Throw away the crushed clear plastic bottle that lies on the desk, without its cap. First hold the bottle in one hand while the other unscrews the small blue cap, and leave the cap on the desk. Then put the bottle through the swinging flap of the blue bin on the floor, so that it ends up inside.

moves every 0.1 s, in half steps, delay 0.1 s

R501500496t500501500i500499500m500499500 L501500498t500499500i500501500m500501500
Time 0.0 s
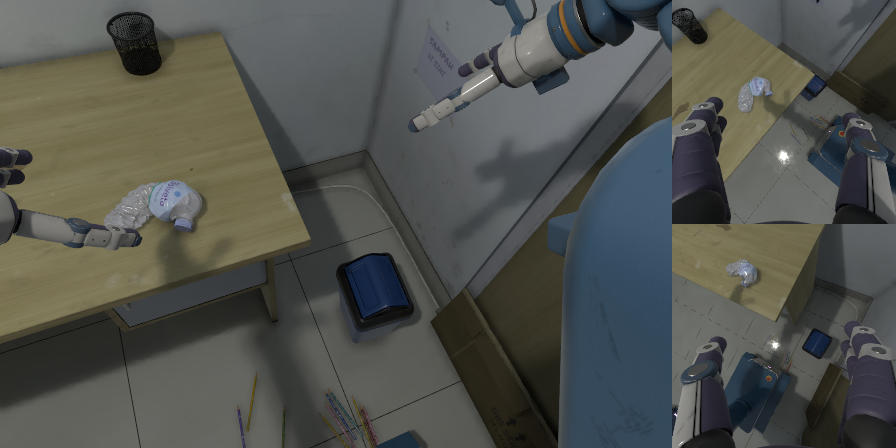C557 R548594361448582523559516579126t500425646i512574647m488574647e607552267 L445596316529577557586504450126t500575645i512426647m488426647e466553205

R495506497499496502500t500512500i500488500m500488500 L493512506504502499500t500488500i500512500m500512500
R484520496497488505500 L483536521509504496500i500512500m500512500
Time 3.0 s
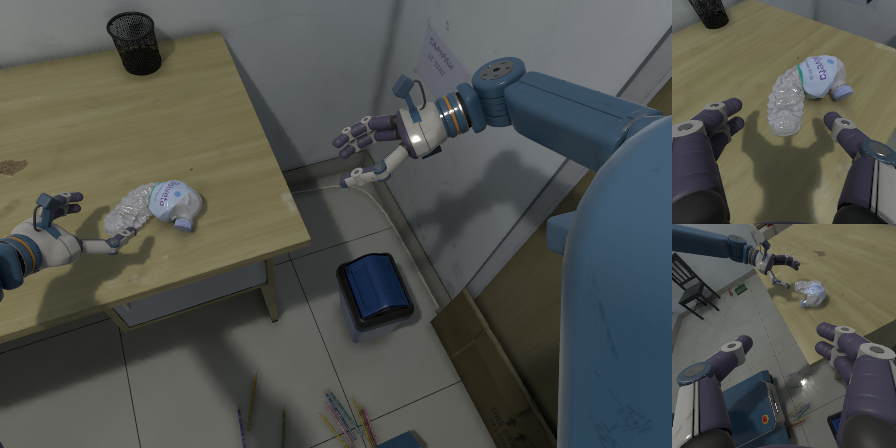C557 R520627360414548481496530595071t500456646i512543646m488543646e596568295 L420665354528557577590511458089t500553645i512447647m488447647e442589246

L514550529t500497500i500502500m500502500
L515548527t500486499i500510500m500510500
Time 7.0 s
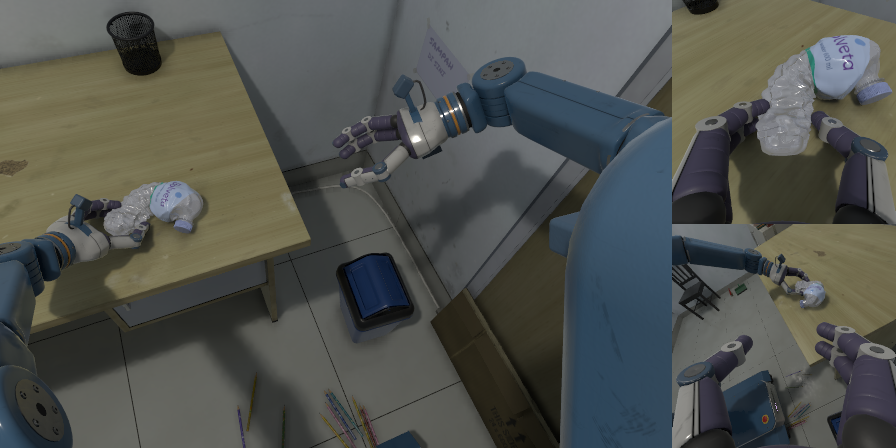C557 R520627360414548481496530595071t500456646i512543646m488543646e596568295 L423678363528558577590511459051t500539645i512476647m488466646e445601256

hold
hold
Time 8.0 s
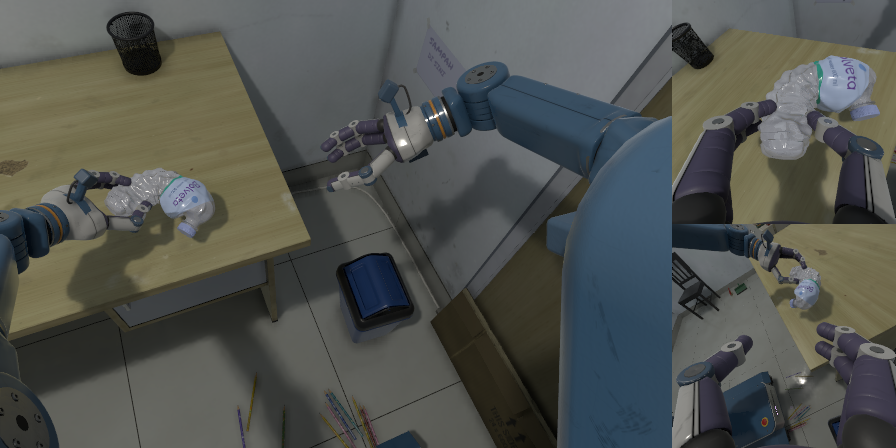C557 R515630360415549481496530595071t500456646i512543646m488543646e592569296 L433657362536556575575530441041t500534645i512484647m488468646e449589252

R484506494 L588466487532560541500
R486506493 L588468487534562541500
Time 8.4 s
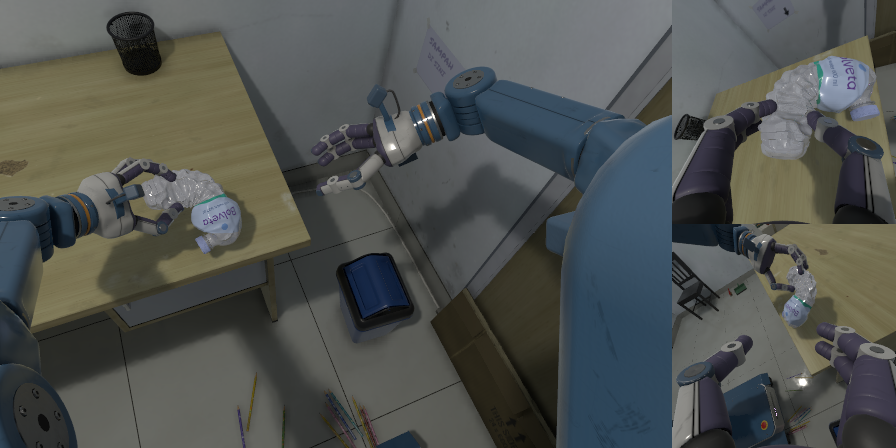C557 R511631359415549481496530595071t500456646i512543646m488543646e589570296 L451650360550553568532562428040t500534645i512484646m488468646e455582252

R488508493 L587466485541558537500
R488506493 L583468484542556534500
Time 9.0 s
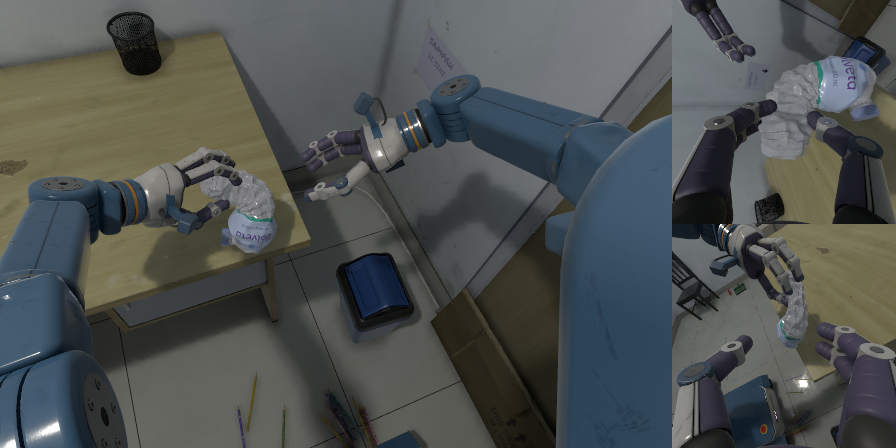C557 R507634358415549481496530595071t500456646i512543646m488543646e585570296 L475642357567549556471587460040t500534645i512484646m488468646e466576253

R492504494 L546484488527530518500
R492504494 L538486488524526514500
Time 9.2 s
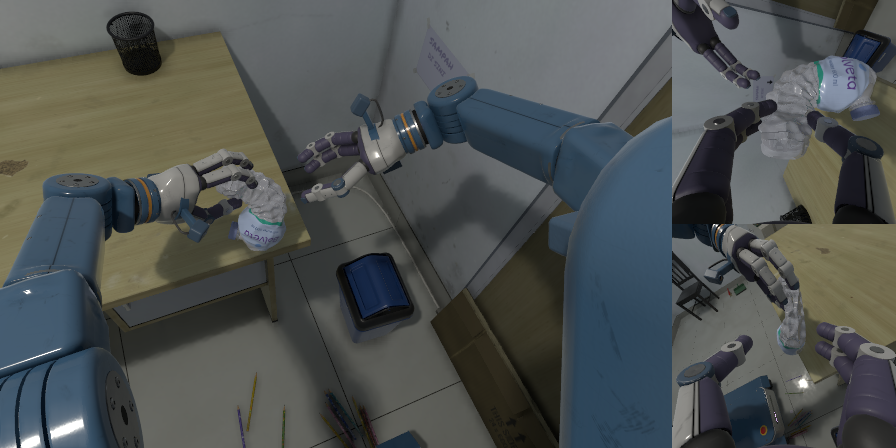C557 R506635358415549481496530595071t500456646i512543646m488543646e584571296 L481640356570548553460588473040t500534645i512484646m488468646e469575253

R495502495 L524490489515516509500
Li500505499
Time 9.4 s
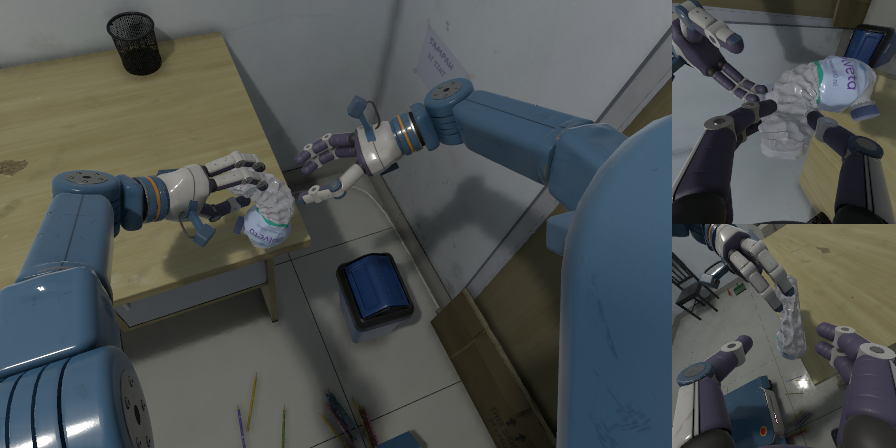C557 R505635358415549481496530595071t500456646i512543646m488543646e584571296 L484639355572547551454588484040t500534645i512484646m488468646e471575254

hold
L501498496499500498500
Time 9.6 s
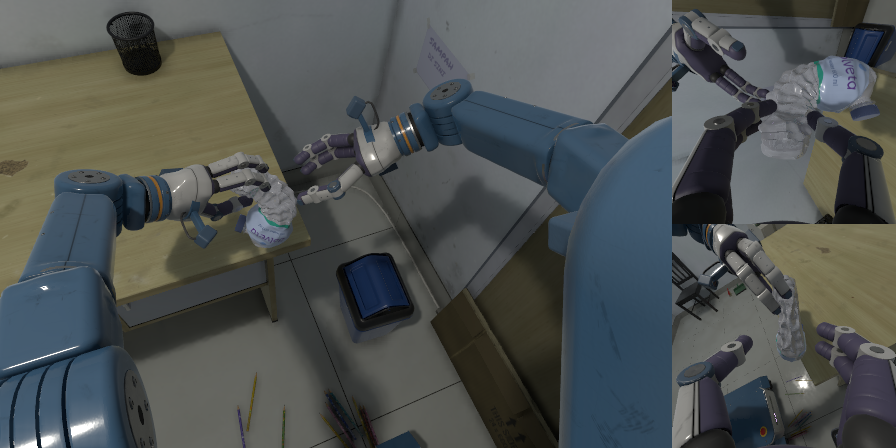C557 R505635358415549481496530595071t500456646i512543646m488543646e583571296 L485639355572547551454587485041t500534645i512484647m488468646e472574254

hold
hold
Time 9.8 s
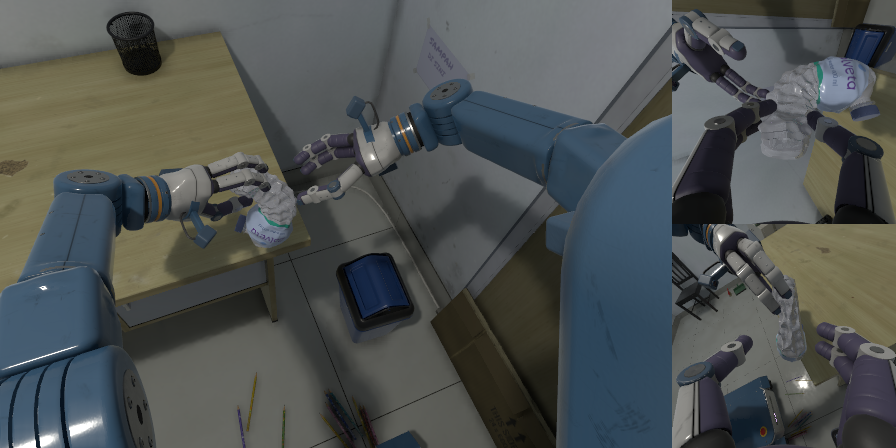C557 R505635358415549481496530595071t500456646i512543646m488543646e583571296 L485639355573547551454588485041t500534645i512484647m488468646e472575254

hold
hold
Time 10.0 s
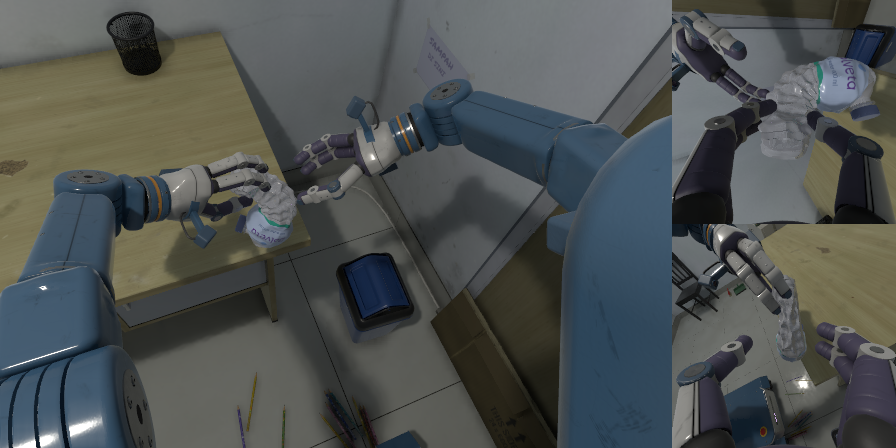C557 R505635358415549481496530595071t500456646i512543646m488543646e583571296 L485639355573547551454588485041t500534645i512484647m488468646e472575254

R503496495 L503498495
hold
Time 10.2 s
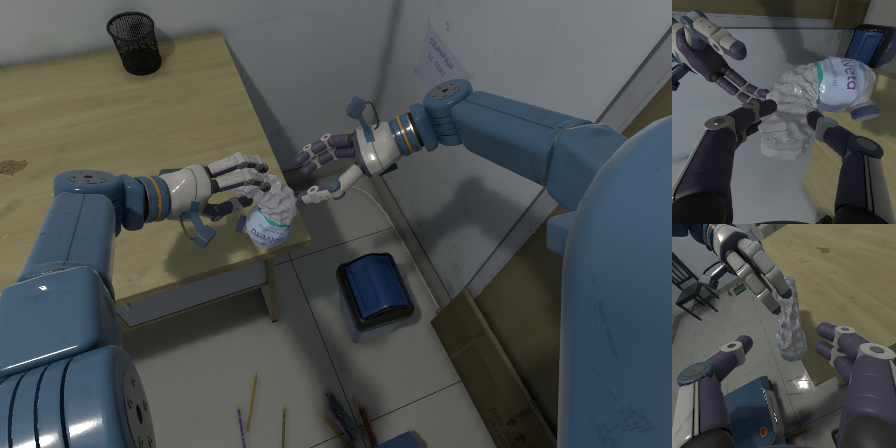C557 R505635358415549481496530595071t500456646i512543646m488543646e583571296 L485639355573547551454588485041t500534645i512484647m488468646e472575254

hold
hold
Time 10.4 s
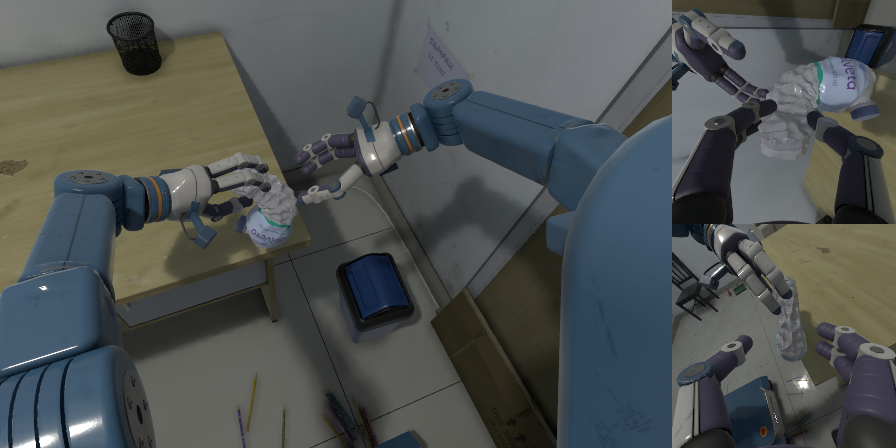C557 R505635358415549481496530595071t500456646i512543646m488543646e583571296 L485639354573547551454588485041t500534645i512484647m488468646e472574254

R492506494510504506500t500512500i500488500m500488500
R483514490519508509500t500505499i500496500m500496500
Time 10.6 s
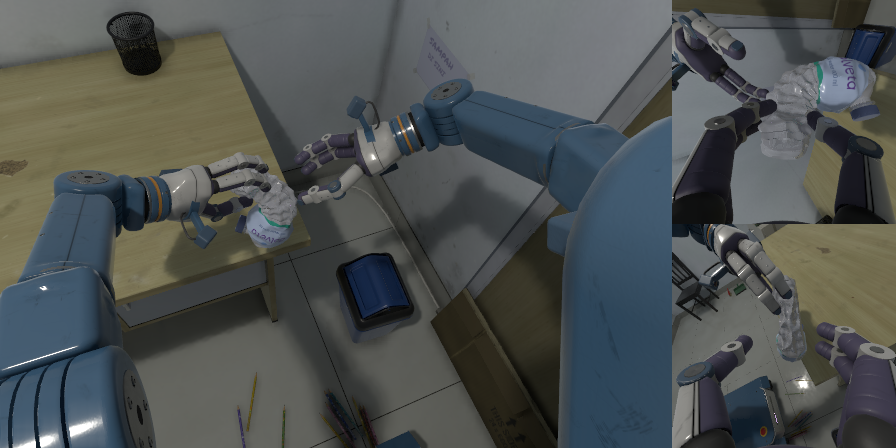C557 R505635358414548482496530595070t500456646i512543646m488543646e583571296 L485639354573547551454588485041t500534645i512484647m488468646e472574254

R474518488524508512500t500517497i500486499m500486499
R470520489524508512500t500505500i500495500m500495500
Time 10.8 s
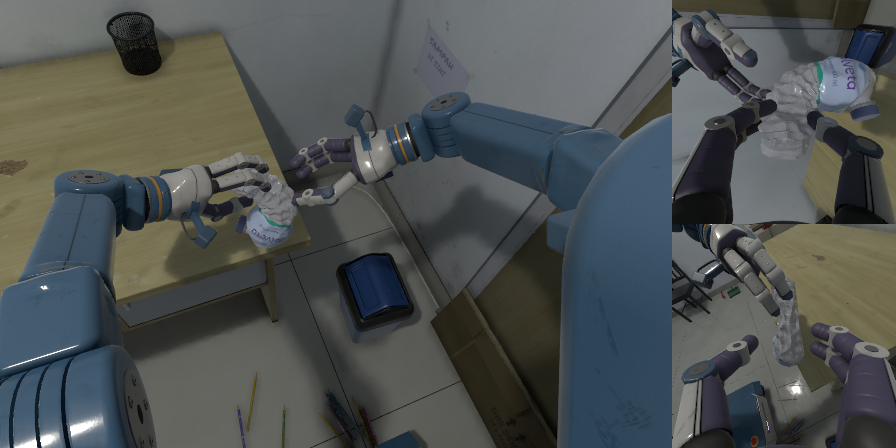C557 R503637357412546488498522598058t500463645i512537646m488537646e583570295 L485639354573547551454588485041t500534645i512484647m488468646e472574254

R467522492519506509500i500495500m500495500
R465520493512504505500t500509499i500492499m500492499
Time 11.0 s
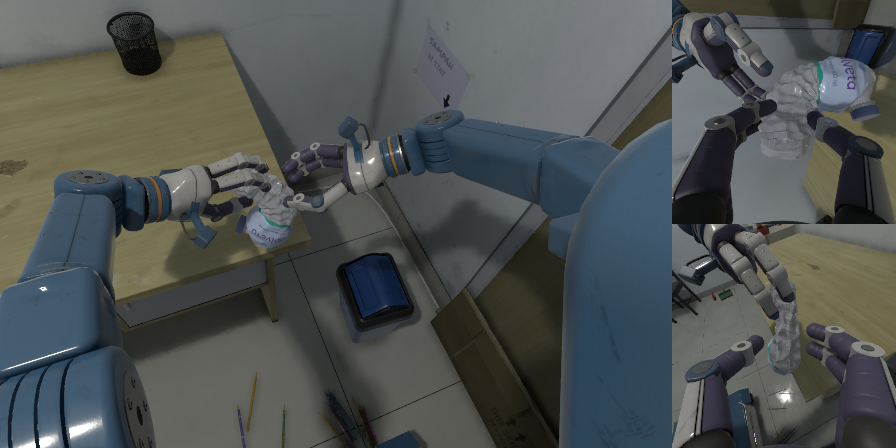C557 R499639356410543494500514599046t500469645i512532646m488532646e580569293 L485639354573547551454588485041t500534645i512484647m488468646e472574254

R465516495t500522493i500483496m500483496
R472512495502502501500t500498501i500501501m500501501
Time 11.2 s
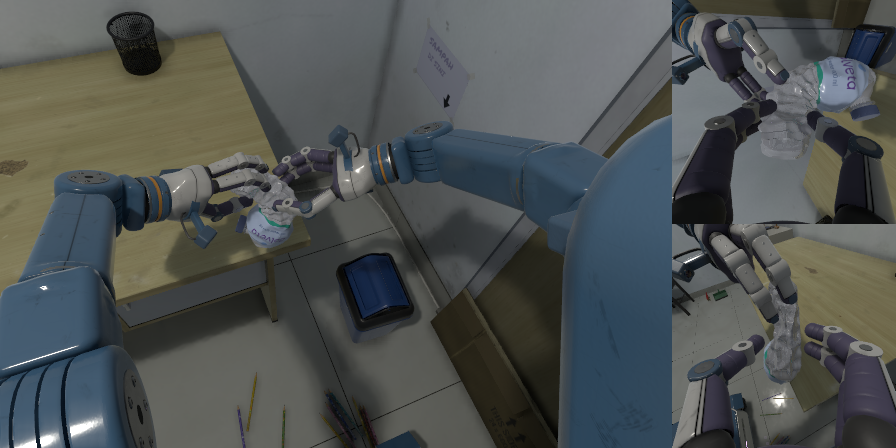C557 R495642356409542496501511599039t500473644i512528646m488528646e577570293 L485639354573547551454588485041t500534645i512484647m488468646e472574254

R484506494
R494502493t500487503i500508502m500507502 Lt500488498m500511498
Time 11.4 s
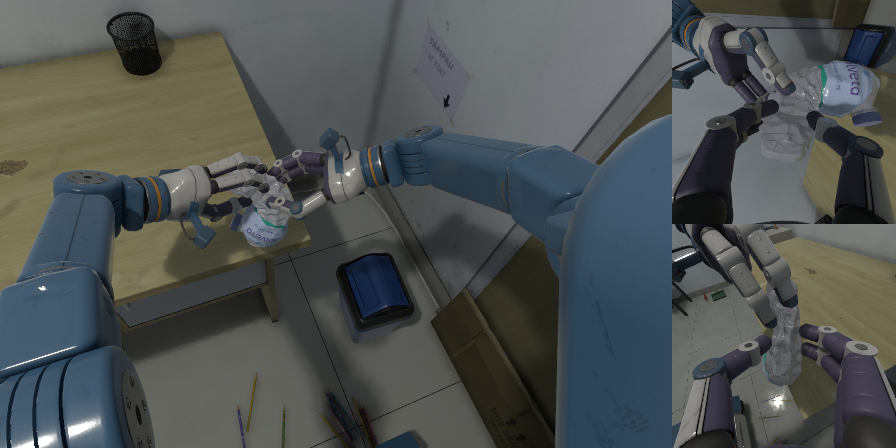C557 R492643356409542497501510600034t500475644i512526646m488527646e574571293 L484639354573547551454588485039t500533645i512486646m488469646e472574254

Rt500494501 Lt500490498i500501500m500510498
Rt500499500i500501500m500501500 Lt500492498i500500501m500508498
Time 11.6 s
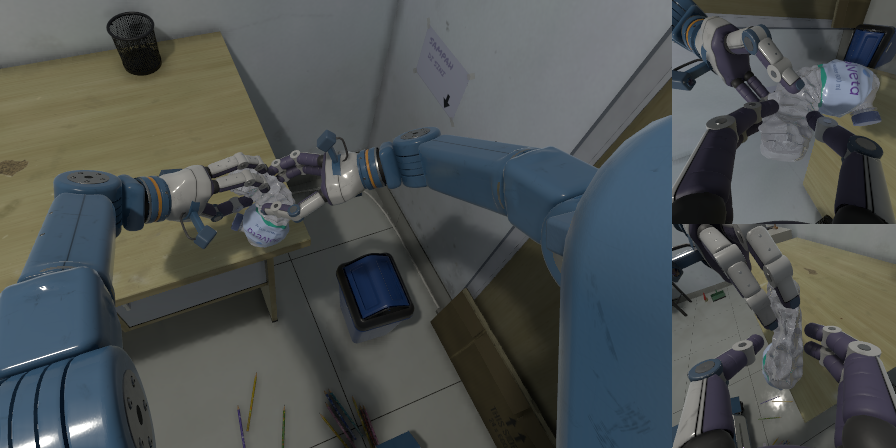C557 R492643356409542497502510600047t500467646i512531647m488531647e573571293 L485639354573547551454588485038t500533645i512486646m488469646e472574254

Rt500506500i500495500m500494500
Rm500494500 Lt500492499i500501500
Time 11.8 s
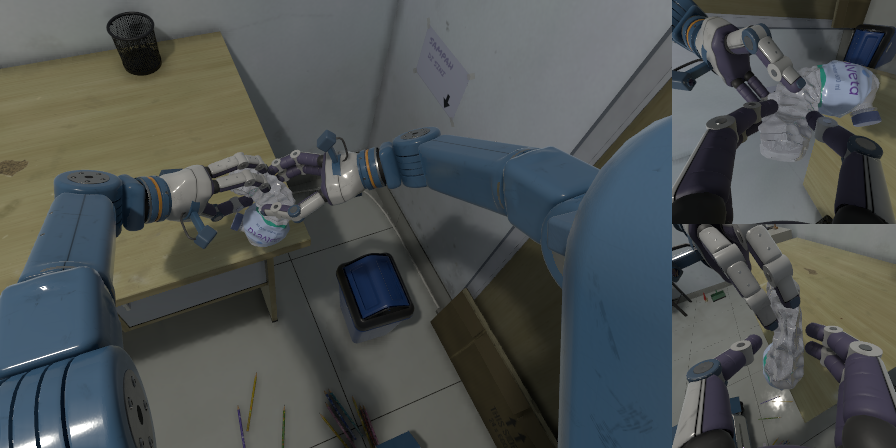C557 R492643356409542497502510600048t500467646i512532647m488532647e573571293 L485639354573547551454588485039t500533645i512485647m488468646e472574254

Rt500506500i500495500m500494500 Li500502499m500510499
Rt500506500i500495500m500494500
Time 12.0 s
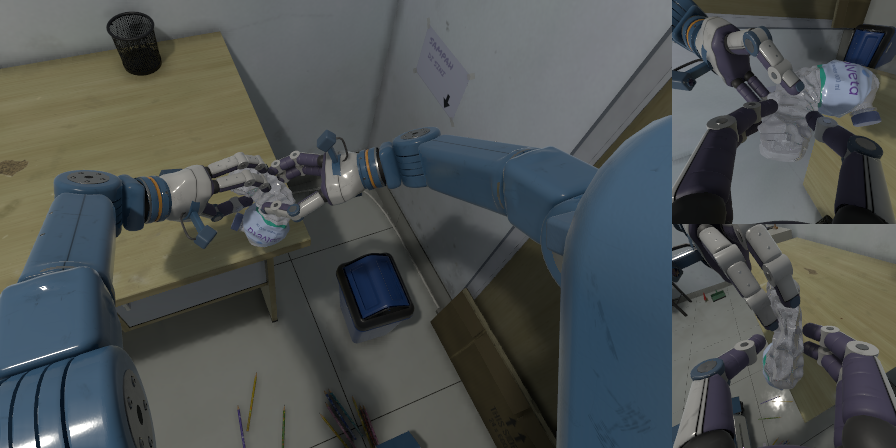C557 R492643356409542497501510600039t500472646i512528647m488527647e573571293 L485639354573547551454588485039t500533645i512485647m488468646e472574254

Rt500506500i500495500m500499500
Rt500503500i500495500
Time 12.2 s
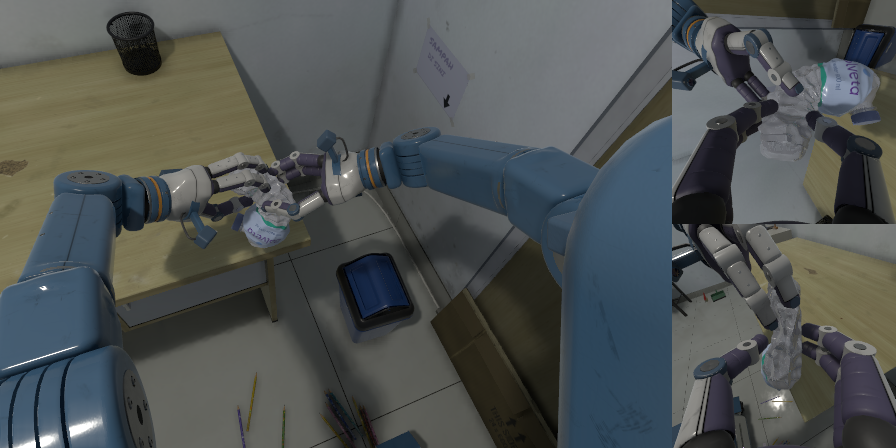C557 R492643356409542497502510599034t500474646i512526647m488526647e573571293 L485639354573547551454588485039t500533645i512486647m488468647e472574254

Rt500504498i500497499m500496498
Rt500508497i500494498m500491498 L503498497
